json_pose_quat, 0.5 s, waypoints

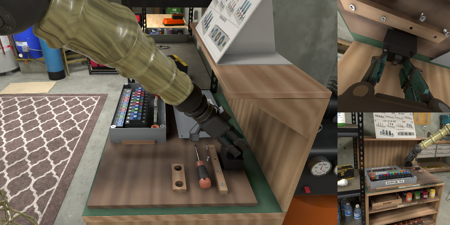R 925 -395 100, 65 -27 -71, 38 92 1, 41. Camera 471 -844 558, 38 77 -50, 90 -44 1
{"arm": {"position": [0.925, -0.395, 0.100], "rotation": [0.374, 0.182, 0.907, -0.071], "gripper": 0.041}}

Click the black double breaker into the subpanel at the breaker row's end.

{"arm": {"position": [0.914, -0.336, 0.178], "rotation": [0.340, 0.127, 0.931, -0.043], "gripper": 0.030}}
